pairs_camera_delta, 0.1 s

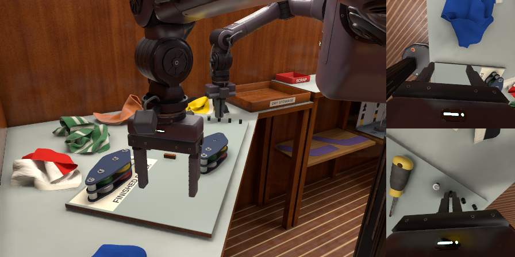R 103 -56 1140, 0 93 37, 93 -13 34, 7. L -43 94 491, 0 93 37, -96 -11 26, 79. Base. Camera 416, 0 -93 -37

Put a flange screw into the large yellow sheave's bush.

R: position x=+0 y=-13 z=-7 rotation rx=-0.1 ry=-0.2 rz=-0.1 grip=-7 | L: position x=+0 y=+0 z=+0 rotation rx=+0.1 ry=+0.0 rz=+0.0 | base forward=+0 left=+0 turn_left=+0.0
